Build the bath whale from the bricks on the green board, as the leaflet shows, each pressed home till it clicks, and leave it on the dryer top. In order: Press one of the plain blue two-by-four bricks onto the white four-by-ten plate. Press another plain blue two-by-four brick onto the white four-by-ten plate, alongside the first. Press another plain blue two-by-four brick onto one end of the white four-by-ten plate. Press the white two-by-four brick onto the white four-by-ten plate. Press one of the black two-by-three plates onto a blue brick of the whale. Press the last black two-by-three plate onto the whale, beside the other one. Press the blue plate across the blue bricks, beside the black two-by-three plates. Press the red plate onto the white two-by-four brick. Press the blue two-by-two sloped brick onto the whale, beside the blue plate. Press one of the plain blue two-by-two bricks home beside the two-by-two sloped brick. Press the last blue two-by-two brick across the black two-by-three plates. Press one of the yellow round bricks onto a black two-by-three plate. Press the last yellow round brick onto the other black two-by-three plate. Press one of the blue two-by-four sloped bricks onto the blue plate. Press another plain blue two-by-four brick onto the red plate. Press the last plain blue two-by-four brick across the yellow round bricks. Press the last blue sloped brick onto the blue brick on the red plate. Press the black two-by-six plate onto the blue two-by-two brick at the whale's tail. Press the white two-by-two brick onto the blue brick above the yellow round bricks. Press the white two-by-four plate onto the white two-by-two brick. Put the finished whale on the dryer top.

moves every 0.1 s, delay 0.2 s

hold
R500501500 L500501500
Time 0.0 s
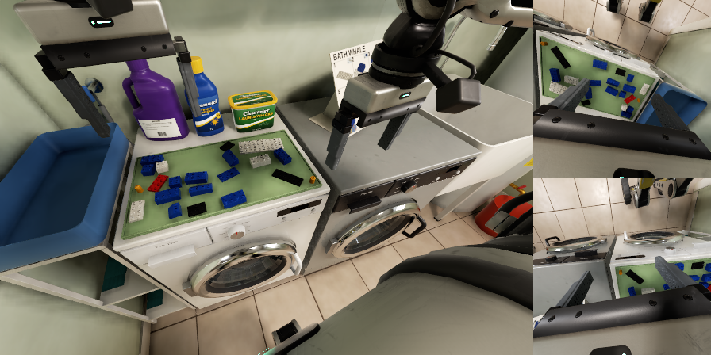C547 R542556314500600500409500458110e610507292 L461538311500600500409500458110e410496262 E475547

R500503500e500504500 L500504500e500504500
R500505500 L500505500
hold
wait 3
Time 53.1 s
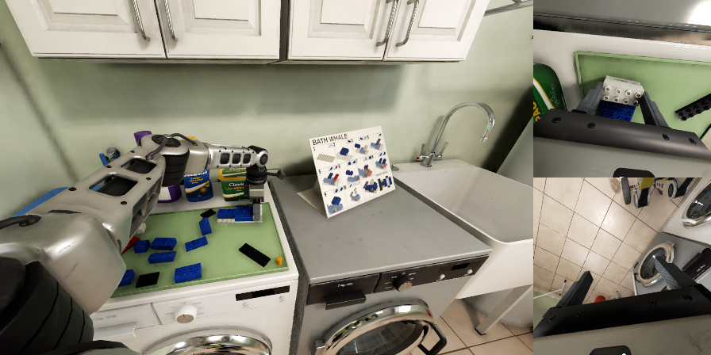C529 R594564231500600500420500560110e608514160 L494613390500600500501500400062e451538336 E536529

hold
hold
L500502500
L500504500
L500507500
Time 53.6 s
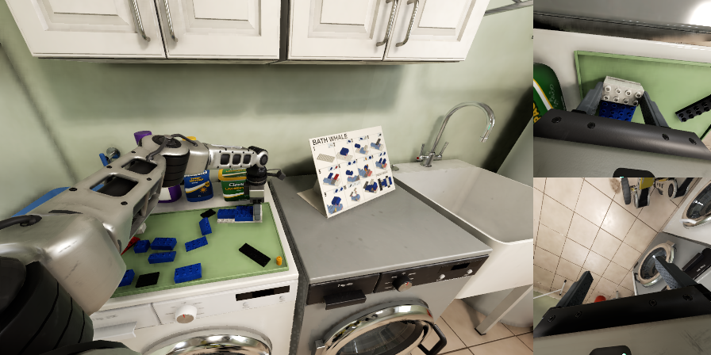C529 R594564231500600500420500560110e608514160 L494614390500600500502500400062e451538336 E536529

L500511500
L500516500
L500520500
L500518500
L499517500
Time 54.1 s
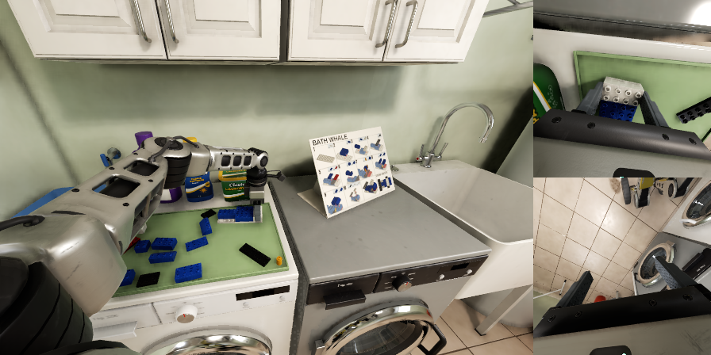C529 R594564231500600500420500560110e608514161 L494615391500600500502500400062e452539337 E536529

L499510500e500498500
L499502500e497495499
L500501500
hold
hold
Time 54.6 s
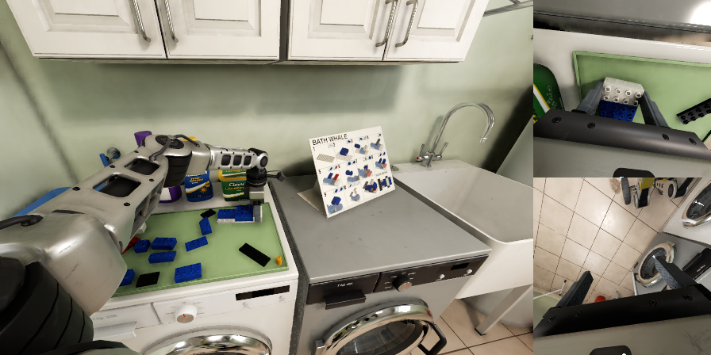C529 R594564231500600500420500560110e608514160 L494615390500600500502500400062e452538336 E536529

hold
L500501500500500500510
L499501499500500500506
hold
L500499500
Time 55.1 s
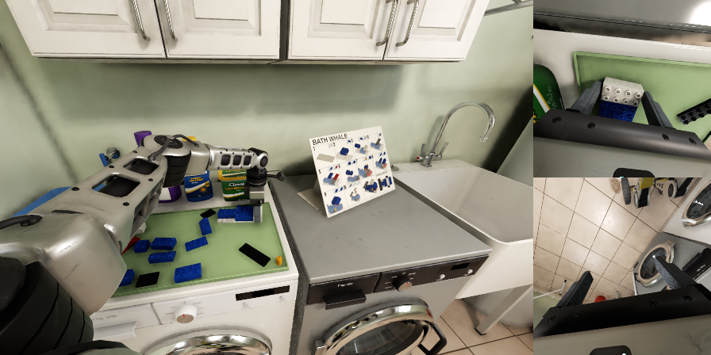C529 R594564231500600500420500560110e608514160 L494615390500600500502500400072e452538336 E536529

hold
hold
hold
hold
hold
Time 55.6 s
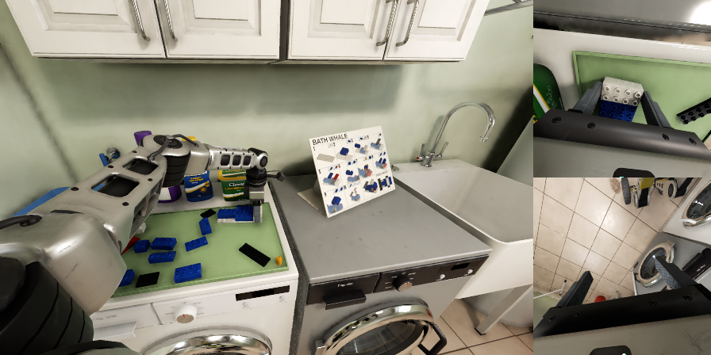C529 R594564231500600500420500560110e608514160 L494615390500600500502500400068e452538336 E536529

hold
L500488500
L498475499
L491466492
L482467483499499500467
L471479474499497500500
L464493467500497500500e449491484
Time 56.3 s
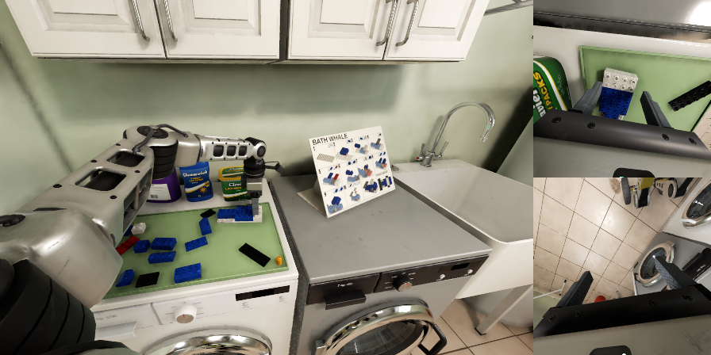C529 R594564231500600500420500560110e608514160 L492606389500600500502500400068e447533335 E536529

L462500464500497500500
L462500464499497500500
L462500464499497500500
L462501464499497500500
L462501464499497501500
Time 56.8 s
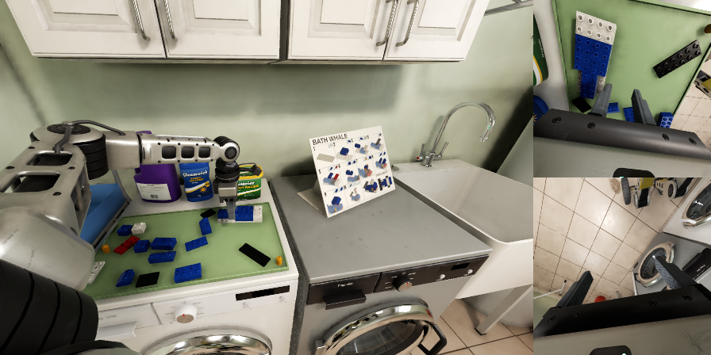C529 R594564231500600500420500560110e608514160 L472601371500600500508500400035e421530326 E536529

L461500465499497501500
L461500465500496500500
L462500464500496500500
L462501464499497501500e472524453
L462501465499497501500
